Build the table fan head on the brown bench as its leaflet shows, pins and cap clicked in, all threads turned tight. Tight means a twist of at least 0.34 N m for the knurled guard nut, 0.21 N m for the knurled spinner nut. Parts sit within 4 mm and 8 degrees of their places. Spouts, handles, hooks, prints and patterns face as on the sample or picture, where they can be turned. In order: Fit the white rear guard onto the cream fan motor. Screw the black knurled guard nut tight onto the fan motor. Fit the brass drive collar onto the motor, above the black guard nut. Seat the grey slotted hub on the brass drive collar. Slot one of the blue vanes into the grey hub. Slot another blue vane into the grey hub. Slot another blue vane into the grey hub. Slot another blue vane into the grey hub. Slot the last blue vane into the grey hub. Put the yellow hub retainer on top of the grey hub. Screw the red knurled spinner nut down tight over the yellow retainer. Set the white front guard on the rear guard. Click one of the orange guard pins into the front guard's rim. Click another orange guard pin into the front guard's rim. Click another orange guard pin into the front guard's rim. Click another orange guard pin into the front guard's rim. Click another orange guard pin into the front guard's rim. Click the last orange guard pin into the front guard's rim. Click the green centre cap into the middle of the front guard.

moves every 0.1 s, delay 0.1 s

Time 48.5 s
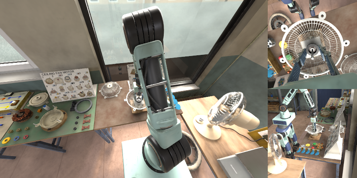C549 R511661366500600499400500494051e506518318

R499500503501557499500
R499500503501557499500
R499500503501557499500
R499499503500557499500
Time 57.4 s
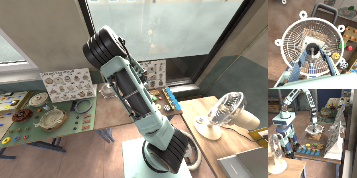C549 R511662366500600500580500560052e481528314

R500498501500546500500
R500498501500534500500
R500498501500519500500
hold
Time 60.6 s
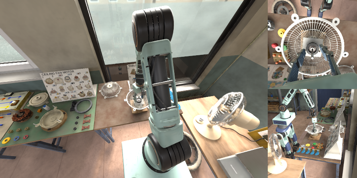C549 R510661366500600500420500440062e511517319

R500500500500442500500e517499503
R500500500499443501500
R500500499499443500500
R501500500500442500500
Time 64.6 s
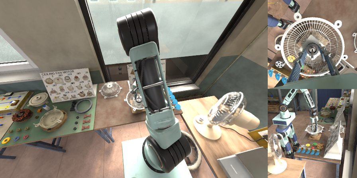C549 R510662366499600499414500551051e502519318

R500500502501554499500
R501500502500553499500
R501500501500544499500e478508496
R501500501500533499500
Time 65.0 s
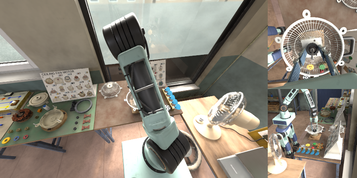C549 R511662366499600500477500597051e494522317

R501499501500518499500
hold
R501499501500500499500
hold
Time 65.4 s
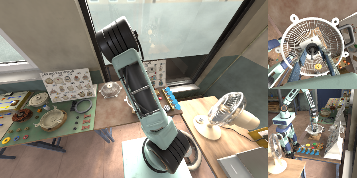C549 R511662366499600500500500600051e490523316

R501499501500501499500
R501499501500511499500
R501499501500523499500
R501499501500536499500
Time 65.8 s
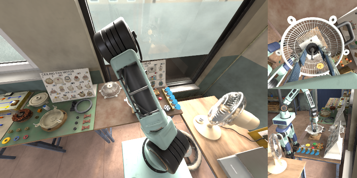C549 R510662366500600500513500599051e489524315

R501499501500545500500
R501499501500549500500
R500499501500551500500
R500499501500551500500
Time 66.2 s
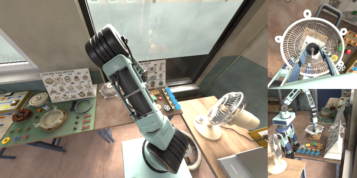C549 R511662366499600500573500569051e482527314

R500499501500548500500e480514496
R500499500500541500500
R500499500500530500500
R500499500500516500500
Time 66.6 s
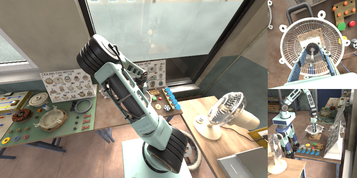C549 R511662366500600500600500509051e475533313

R500499500500505500500
hold
hold
R500499500500500500510
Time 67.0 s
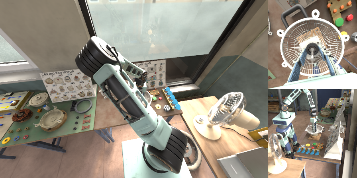C549 R511662366500600500600500500051e473534312

hold
hold
hold
R500500500500493500500
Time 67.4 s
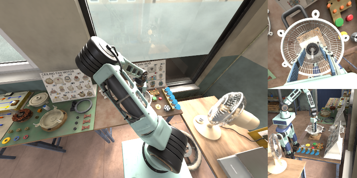C549 R511662366500600500600500500061e473534312

R500500500500480500500
R501500500499466500500
R500500499499453500500
R500499500500445500500
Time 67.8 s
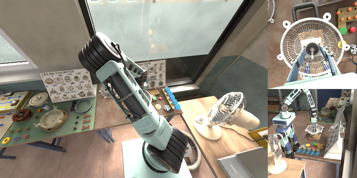C549 R511662366500600500593500537061e476532313

R500499500500443500500e518488503
R500500500500443500500
R500500500500443500500
R500500500500443500500
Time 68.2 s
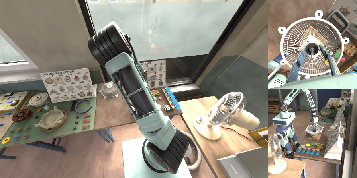C549 R511662366500600500532500595061e485526315

R500500500500443500500
R500500500499443500500
R500500499499443500500
R500500500500443500500
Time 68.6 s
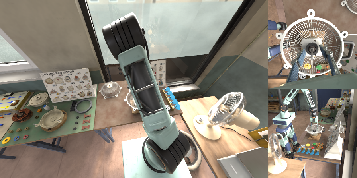C549 R511662366500600500448500586061e494521317

R500500500500443501500
R501500500499443500500
R501500500500444500500e516497503
R499500500500444500500
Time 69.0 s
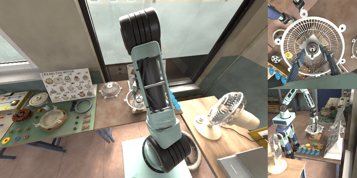C549 R511662366500600500401500516061e504519318

R500500499499444500500
R500500500499443500500
R500500501500443501500
R500500500500444501500
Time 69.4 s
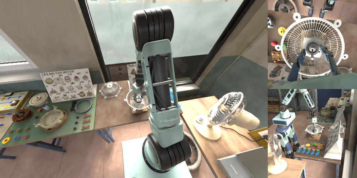C549 R510662366500600500424500435061e511518320

R500501499499444500500
R500501500500444500500
R500500500500444500500
R501500500500449500500
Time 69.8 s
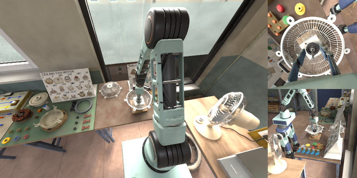C549 R510662366500600500500500400061e520517321

R500500500499460500500
R500500500499474500485
R500500500500489501500
hold
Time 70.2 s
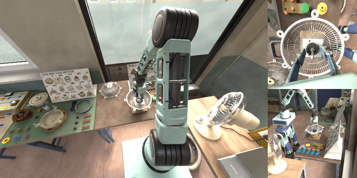C549 R510662366500600500550499414056e526518322

hold
hold
hold
R499500500500506500492
R499501500501517500500
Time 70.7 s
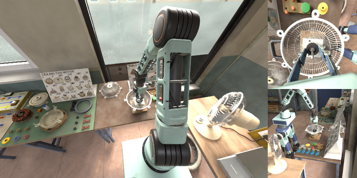C549 R511662366500600500550500414052e527518323

R499501500501530500500
R499501500500542500500
R499501500500548500500e480500497
R500501501501550499500
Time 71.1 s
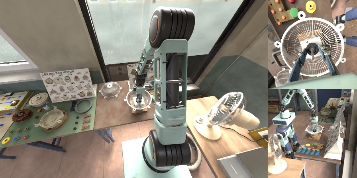C549 R510662366500600500511500401052e523517322

R500501501501553499500
R500501500500555500490
R500501501501555500490
R500501501501554500494
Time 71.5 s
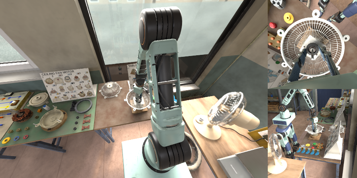C549 R510662366500600499443499418052e515517321

R500501500501550500500
R501501499500540500500
R501500500500526500500
R500500500500514500500
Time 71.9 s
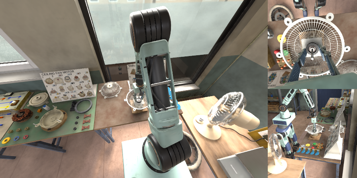C549 R510662366500600500404500470052e509518320

hold
R500500500500504499490
hold
hold
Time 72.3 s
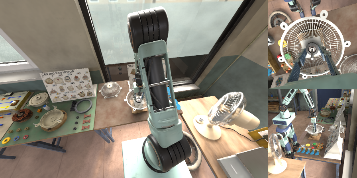C549 R510662366500600500402500480052e508518319

hold
hold
R500500500500502500513
hold
hold
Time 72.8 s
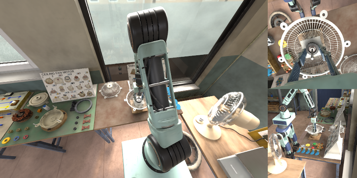C549 R510662366500600500402500480053e508518319

hold
R500494499
R501484499
R502470501
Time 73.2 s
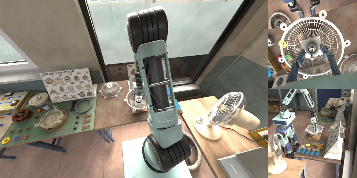C549 R510661366500600500402500482065e508518318

R505457504
R513455510500500500474
R525463517
R535481524
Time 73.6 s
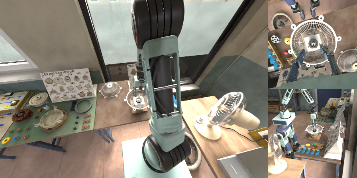C549 R513644368500600501402500482065e512510309

R541499530e509512524
R546513533
R548521534
R549525535
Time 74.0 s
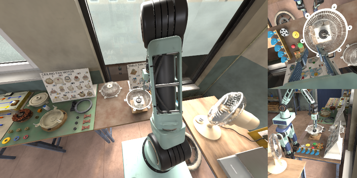C549 R530642380499600500402499482039e517514316

R547525534
R547525534
R547524534
R547524534
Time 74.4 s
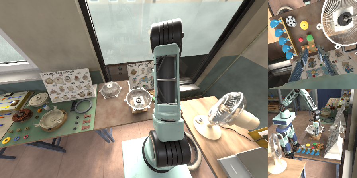C549 R551653396499600499402499482039e527528333

R548525534
R548526534501500499500
R547525535
R543524532
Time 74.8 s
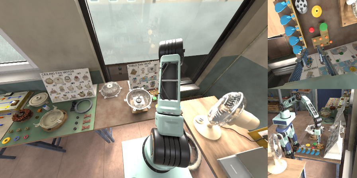C549 R572663411499600499402499482039e540546345

R537522527
R527518521501499500500
R518514515
R510510509
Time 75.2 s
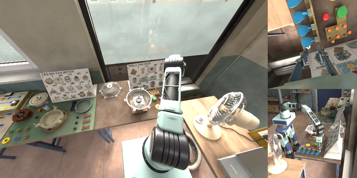C549 R589672422499600499402499482039e553569350

R505506505
R502504502
hold
hold
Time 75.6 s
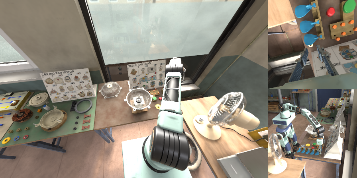C549 R592676425500600500402499482039e556577351

hold
hold
hold
R502508501
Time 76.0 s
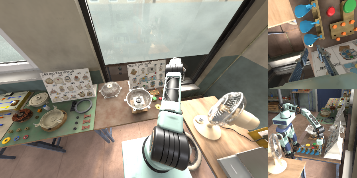C549 R592676425500600500402500482039e556577351

R504517500
R504523499
R503522500
R502519499
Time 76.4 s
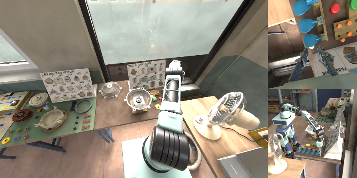C549 R593683425500600500402499482039e557582351

R501514499
R500509500
R500506500
hold
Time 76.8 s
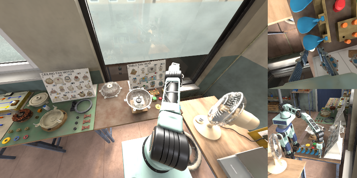C549 R593689425500600500402500482039e558588351

hold
R500500500500500500461
hold
hold
hold
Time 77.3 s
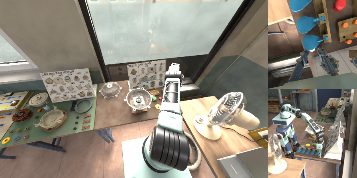C549 R593689425500600500402500482032e559588351

hold
hold
hold
hold
